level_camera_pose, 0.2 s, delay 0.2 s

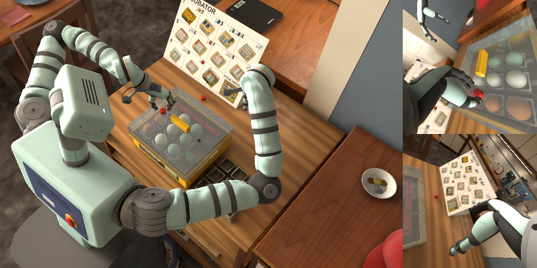R 142 899 733, 0 100 0, 6 0 100, 81, tips 13 -10 103, 17 89 104, 4 89 105. L -133 995 756, 0 100 0, -100 0 -4, 30, tips 13 -18 105, 18 -60 105, 4 -60 106. Base. Camera 1999, 0 84 55, 100 0 0
R536725433500600500506500600081t500500500i500500500m500500500 L467749439500600500400500496030t500500500i500500500m500500500 B500500500

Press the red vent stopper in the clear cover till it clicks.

R535725433i501500501 L467749439500600500400500496012t500492500i500510500m500511500
